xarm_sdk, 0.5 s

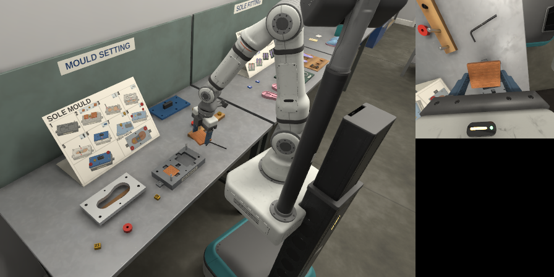R 378 142 123, 11 5 -99, -99 2 -10, 72. Base. Camera -323 750 885, 56 -52 -64, -64 -77 6
arm.set_servo_cartesian([378.1, 142.1, 122.6, -174.0, 2.7, -90.9])
arm.set_gripper_position(555)
base.move(0.0, 0.0, 0.0)

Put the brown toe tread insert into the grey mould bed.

arm.set_servo_cartesian([376.9, 222.4, 76.3, -180.3, 0.1, -77.9])
arm.set_gripper_position(478)
base.move(0.1, 0.0, 0.0)
